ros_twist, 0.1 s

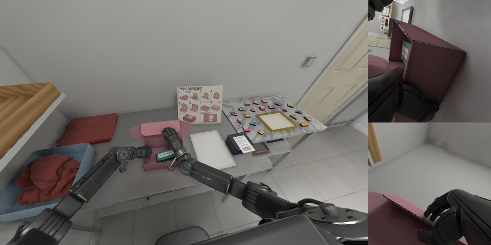R 558 -4 1017, 89 39 -23, 21 10 97, 25, tips 14 23 104, 19 59 106, 4 61 105, -11 63 103, -23 60 92. L 559 128 858, 53 6 -84, 5 99 11, 4, tips 13 -31 103, 18 -48 104, 4 -48 103, -10 -48 101, -23 -48 92. Base. Camera 128 -17 1521, 69 -15 -70, -21 -98 0

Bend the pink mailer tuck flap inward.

right_twist: {linear: {x: 0.000, y: 0.000, z: 0.000}, angular: {x: 0.00, y: 0.00, z: 0.00}}
right_gripper: {position: 0.031}
right_thumb: {thumb_x: -0.008, thumb_y: 0.020, thumb_z: 0.007}
right_index: {index_x: 0.000, index_y: 0.000, index_z: 0.000}
right_middle: {middle_x: 0.000, middle_y: 0.000, middle_z: 0.000}
right_ring: {ring_x: 0.005, ring_y: 0.004, ring_z: -0.011}
right_little: {little_x: -0.002, little_y: -0.014, little_z: 0.001}
left_twist: {linear: {x: 0.000, y: 0.000, z: 0.000}, angular: {x: 0.00, y: 0.00, z: 0.00}}
left_gripper: {position: 0.000}
left_thumb: {thumb_x: 0.000, thumb_y: 0.000, thumb_z: 0.000}
left_index: {index_x: 0.000, index_y: 0.000, index_z: 0.000}
left_middle: {middle_x: 0.000, middle_y: 0.000, middle_z: 0.000}
left_ring: {ring_x: 0.000, ring_y: 0.000, ring_z: 0.000}
left_little: {little_x: 0.000, little_y: 0.000, little_z: 0.000}
cmd_vel: {linear: {x: 0.000, y: 0.000}, angular: {z: 0.00}}
